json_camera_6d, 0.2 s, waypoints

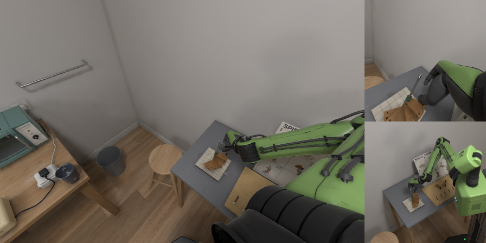R 205 116 711, -15 55 82, 25 -79 57, 18, tips 15 24 124, 15 70 126, 7 43 74, -10 40 66. Base. Head -29 46. Camera 772, 0 -70 -72
{"arm": {"position": [0.205, 0.116, 0.711], "rotation": [-0.957, -0.291, 0.015, 0.248, -0.785, 0.567], "gripper": 0.018, "thumb": [0.015, 0.024, 0.124], "index": [0.015, 0.070, 0.126], "middle": [0.007, 0.043, 0.074], "ring": [-0.010, 0.040, 0.066]}, "base": [0.000, 0.000, 0.000], "head": [-0.499, 0.801]}

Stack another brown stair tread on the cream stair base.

{"arm": {"position": [0.205, 0.117, 0.710], "rotation": [-0.957, -0.291, 0.016, 0.248, -0.785, 0.568], "gripper": 0.017, "thumb": [0.015, 0.024, 0.124], "index": [0.015, 0.069, 0.126], "middle": [0.006, 0.043, 0.075], "ring": [-0.010, 0.040, 0.066]}, "base": [0.000, 0.000, -0.002], "head": [-0.498, 0.801]}
